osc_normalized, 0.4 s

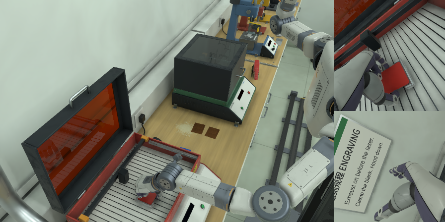R 432 -400 814, 90 41 16, 44 -87 -20, 96, tips 15 -12 123, 21 106 124, 4 106 125, -13 107 122, -28 104 102. L 677 313 110, -2 -7 -100, -98 20 0, 40, tips 15 -10 120, 15 -84 121, 6 -45 62, -10 -42 56, -22 -41 51. Base. Camera 453 956 1078, 18 -75 -63, -97 -23 0

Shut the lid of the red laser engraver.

[0.000, 0.000, 0.000, 0.000, 0.000, 0.000, -1.00, 0.000, 0.000, 0.000, 0.000, 0.000, 0.000, 0.000, 0.000, 0.000, 0.000, 0.000, 0.000, 0.000, 0.000, 0.000, -0.012, 0.004, 0.272, 0.011, -0.049, 0.000, 0.15, 0.000, 0.010, -0.001, -0.001, -0.012, -0.005, 0.000, 0.006, 0.029, 0.003, 0.004, 0.016, -0.004, 0.001, 0.008, 0.000, 0.000, 0.000]
